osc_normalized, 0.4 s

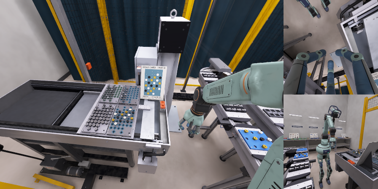R 376 -45 85, 0 1 -100, 89 45 1, 30, tips 0 -23 146, 20 12 146, -20 11 146. Base. Camera 54 211 626, 75 1 -66, 2 -100 0

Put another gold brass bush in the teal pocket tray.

[-0.106, -0.598, 0.042, -0.006, 0.006, -0.246, 0.58, 0.000, 0.000, 0.000, 0.000, 0.000, 0.000, 0.000, 0.000, 0.000, 0.000, 0.000, 0.000]
